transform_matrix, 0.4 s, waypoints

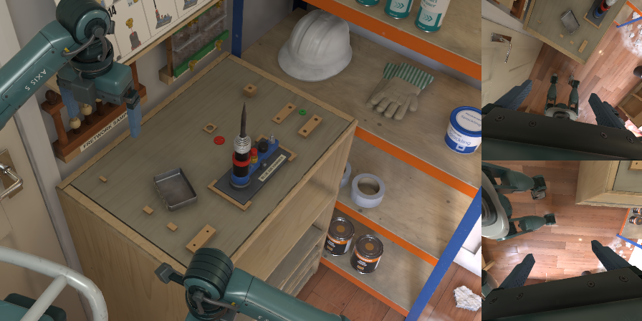R 278 -157 1142, -2 0 -100, 100 2 -2, 110. L 477 120 1376, 0 0 -100, 0 -100 0, 110. Base. Camera -107 -326 2101, 62 21 -76, 36 -93 4
right matrix: -0.019 1.000 -0.018 0.278 1.000 0.019 -0.001 -0.157 -0.001 -0.018 -1.000 1.142; gripper: 0.110
left matrix: 1.000 -0.001 0.001 0.477 -0.001 -1.000 -0.001 0.120 0.001 0.001 -1.000 1.376; gripper: 0.110
base: 0.000 0.000 0.000

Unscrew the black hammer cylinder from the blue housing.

right matrix: -0.017 1.000 -0.018 0.278 1.000 0.017 -0.005 -0.157 -0.004 -0.018 -1.000 1.143
left matrix: 1.000 -0.001 0.001 0.476 -0.001 -1.000 0.000 0.120 0.001 0.000 -1.000 1.376
base: 0.018 -0.054 0.103
